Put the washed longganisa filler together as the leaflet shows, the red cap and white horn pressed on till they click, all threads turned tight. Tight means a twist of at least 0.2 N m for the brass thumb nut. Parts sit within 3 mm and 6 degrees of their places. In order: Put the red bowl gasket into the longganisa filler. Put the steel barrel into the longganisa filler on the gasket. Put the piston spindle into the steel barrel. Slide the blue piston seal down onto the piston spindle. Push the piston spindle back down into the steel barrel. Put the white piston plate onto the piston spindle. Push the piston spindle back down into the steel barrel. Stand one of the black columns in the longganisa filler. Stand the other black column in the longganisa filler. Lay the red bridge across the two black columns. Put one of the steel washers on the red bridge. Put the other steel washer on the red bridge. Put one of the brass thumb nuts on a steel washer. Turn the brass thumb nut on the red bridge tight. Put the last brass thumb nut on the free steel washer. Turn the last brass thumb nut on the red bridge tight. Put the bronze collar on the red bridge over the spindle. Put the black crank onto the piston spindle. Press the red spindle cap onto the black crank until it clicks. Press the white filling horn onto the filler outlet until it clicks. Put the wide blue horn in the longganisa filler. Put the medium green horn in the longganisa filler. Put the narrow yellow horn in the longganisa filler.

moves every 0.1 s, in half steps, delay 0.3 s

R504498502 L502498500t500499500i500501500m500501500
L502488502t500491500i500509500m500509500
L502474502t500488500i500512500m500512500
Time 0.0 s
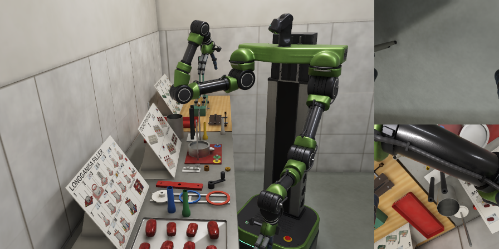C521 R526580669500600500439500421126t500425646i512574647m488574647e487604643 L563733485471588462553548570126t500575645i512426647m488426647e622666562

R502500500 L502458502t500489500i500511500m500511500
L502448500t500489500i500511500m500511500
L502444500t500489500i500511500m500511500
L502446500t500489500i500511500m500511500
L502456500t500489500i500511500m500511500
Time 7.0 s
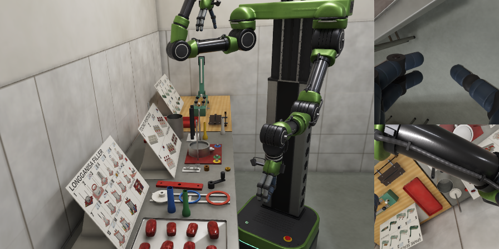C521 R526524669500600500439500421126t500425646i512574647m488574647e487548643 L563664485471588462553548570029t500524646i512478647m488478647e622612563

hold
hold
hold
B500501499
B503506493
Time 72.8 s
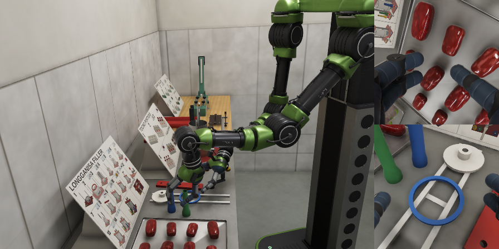C521 R501674530420549466456490589104t500439646i512560647m488560646e607629616 L483658477454588489585548520029t500524646i512478647m488478647e579605500

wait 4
R500500500
hold
hold
R500498502
hold
hold
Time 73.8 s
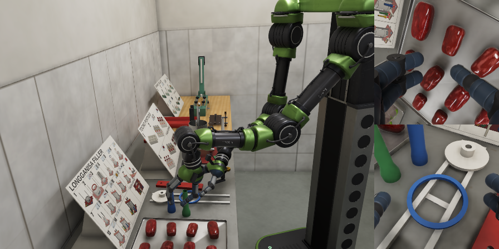C521 R500677529420549466456490589104t500439646i512560647m488560646e605629614 L483658477454588489585548520029t500524646i512478647m488478647e579605500

R494512500
R486526496500500502500
R478540494
R474546492
R476544492
R480536494
hold
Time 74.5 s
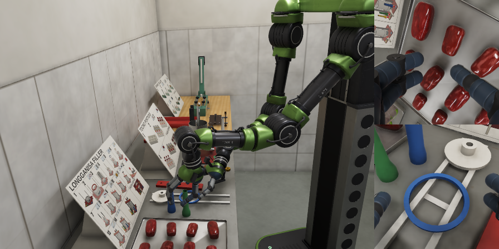C521 R498680529419548466456490589104t500439646i512560647m488560646e603628613 L483658477454588489585548520029t500524646i512478647m488478647e579605500

hold
R500502500
Rt500504500i500497500m500495500
Rt500510500i500490500
Rt500504500m500494500
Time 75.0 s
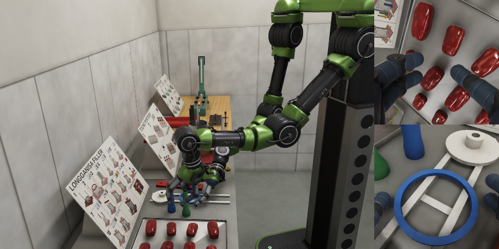C521 R494687528419548466456490589104t500439646i512560647m488560646e598627609 L483658477454588489585548520029t500524646i512478647m488478647e579605500

Rt500504500i500496500m500494500
Rt500503500i500497500m500494500
R502498502t500502500i500501500m500499500
Rt500502500i500499500
Rt500502500i500499500m500499501
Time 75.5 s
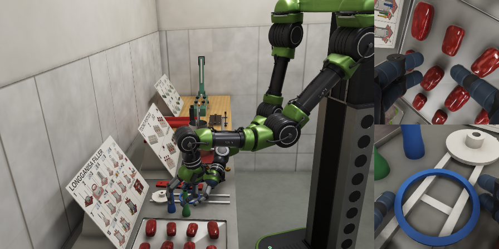C521 R494687527419548466456490589090t500446646i512552647m488553646e597627609 L483658477454588489585548520029t500524646i512478647m488478647e579605500

Rm500499500
R502490500
R502480500i500499500
R502470500m500499500
R502464502t500501500i500499500
R502472502
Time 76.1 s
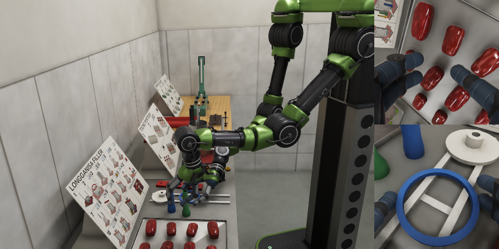C521 R494687528419548466456490589086t500448646i512551647m488552647e597627609 L483658477454588489585548520029t500524646i512478647m488478647e579605500

Ri500499500
Rt500502500
Rm500498500
Ri500499500
hold
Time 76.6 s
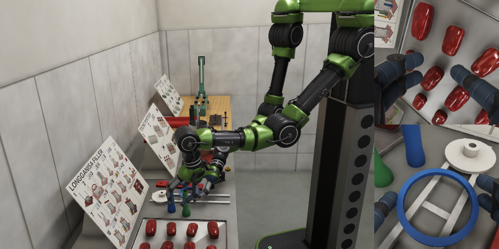C521 R494682528419548466456490589085t500449646i512550647m488552646e599627610 L483658477454588489585548520029t500524646i512478647m488478647e579605500

R502494504
R504482516i500499500
R507464536500502500500
R511436564
R515412588500504500500
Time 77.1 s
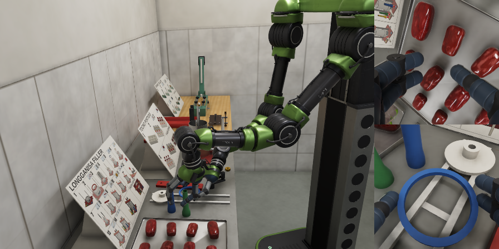C521 R494681528419548466456490589083t500450646i512549647m488551646e599627610 L483658477454588489585548520029t500524646i512478647m488478647e579605500

R516394606500506502500
R518386616500508502500
R520386620500508502500i500501500
R520386624500508502500i500499500
R520390626500508502500
